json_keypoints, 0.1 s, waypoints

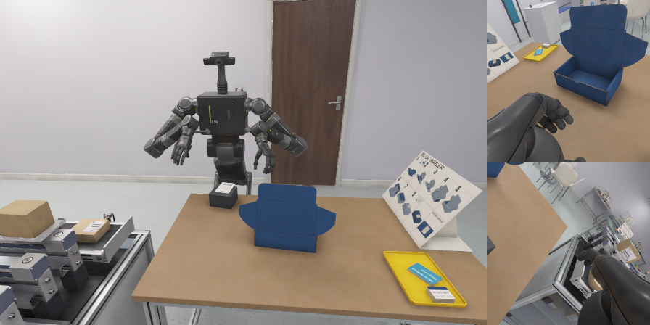R 387 -136 211, 17 -20 -97, 98 11 15, 96, tips 15 -36 106, 21 130 107, 4 130 108, -13 131 104, -30 123 86. L 397 265 189, 34 -28 -90, -64 -77 0, 50, tips 15 -15 124, 21 -79 125, 4 -79 125, -13 -80 122, -28 -82 110. Base. Camera 1633 357 727, -92 -13 -37, -13 99 -3
{"right": {"points": [367.3, -112.4, 327.2, 330.2, -142.2, 202.7, 444.3, -129.7, 219.8], "thumb": [15.1, -36.3, 106.2], "index": [21.2, 129.7, 107.1], "middle": [3.6, 130.1, 107.9], "ring": [-12.6, 130.9, 104.2], "little": [-29.9, 122.9, 86.0]}, "left": {"points": [355.8, 298.5, 296.4, 374.6, 238.2, 188.6, 418.9, 291.9, 188.8], "thumb": [15.3, -14.7, 124.0], "index": [21.0, -79.2, 125.2], "middle": [3.6, -79.3, 125.2], "ring": [-12.8, -79.8, 121.6], "little": [-27.9, -82.0, 109.6]}, "base": [0.0, 0.0, 0.000]}

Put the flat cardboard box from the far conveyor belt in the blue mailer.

{"right": {"points": [367.0, -113.1, 326.9, 330.4, -143.2, 202.3, 444.4, -130.7, 219.9], "thumb": [15.4, -36.1, 106.4], "index": [21.2, 129.9, 107.0], "middle": [3.6, 130.3, 107.8], "ring": [-12.6, 131.0, 104.1], "little": [-30.8, 125.2, 83.3]}, "left": {"points": [355.6, 296.2, 297.0, 374.1, 236.1, 189.0, 419.0, 290.4, 189.4], "thumb": [15.0, -14.5, 123.7], "index": [21.0, -79.5, 125.2], "middle": [3.6, -80.0, 125.2], "ring": [-12.8, -80.4, 121.6], "little": [-28.0, -82.3, 109.2]}, "base": [3.0, -102.1, 0.012]}
